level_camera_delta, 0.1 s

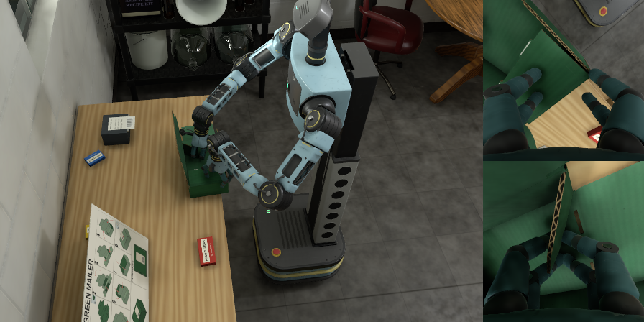R -172 1596 1346, -13 99 -10, 16 12 98, 0, tips 19 -9 129, 19 3 127, -19 4 129, -19 -5 130. L -83 1524 1173, -5 100 4, 81 6 -58, 59, tips 19 39 131, 19 -36 131, -19 -38 131, -19 35 131. Base. Camera 2395, 0 77 64, 100 -1 0

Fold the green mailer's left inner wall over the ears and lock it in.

R501509502501499498500t499523486i500469477m500466473r500536471 L481505495507547505478t500490499i500511498m500515499r500490498 B500500500
